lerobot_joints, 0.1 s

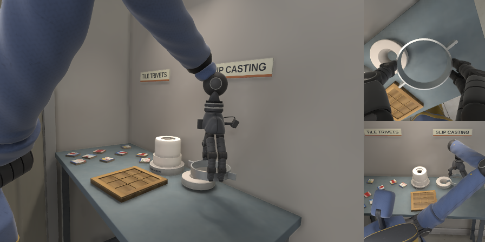R joints 17 136 -23 115 -70 39 -101, 418 -711 122, 0 -1 -100, -90 -44 1, 120, tips 0 -73 177, 15 70 179, -15 69 179. Torso joints 380. Base. Camera -226 -849 344, 93 35 -12, 36 -93 5
{"j1.pos": 17.5, "j2.pos": 136.0, "j3.pos": -22.6, "j4.pos": 114.7, "j5.pos": -70.3, "j6.pos": 38.6, "j7.pos": -101.0, "grip.pos": 79, "thumb_x.pos": 0.0, "thumb_y.pos": -73.0, "thumb_z.pos": 177.1, "index_x.pos": 15.2, "index_y.pos": 70.0, "index_z.pos": 178.6, "middle_x.pos": -15.2, "middle_y.pos": 69.5, "middle_z.pos": 178.5, "t1.pos": 380.3, "forward.pos": 0.0, "left.pos": 0.0, "turn_left.pos": 0.0}

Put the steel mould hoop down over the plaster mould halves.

{"j1.pos": 16.0, "j2.pos": 137.2, "j3.pos": -16.3, "j4.pos": 116.4, "j5.pos": -71.1, "j6.pos": 41.7, "j7.pos": -94.3, "grip.pos": 69, "thumb_x.pos": 0.0, "thumb_y.pos": -52.1, "thumb_z.pos": 178.6, "index_x.pos": 15.2, "index_y.pos": 53.5, "index_z.pos": 179.8, "middle_x.pos": -15.2, "middle_y.pos": 53.0, "middle_z.pos": 179.5, "t1.pos": 380.4, "forward.pos": -0.1, "left.pos": 0.1, "turn_left.pos": 0.0}
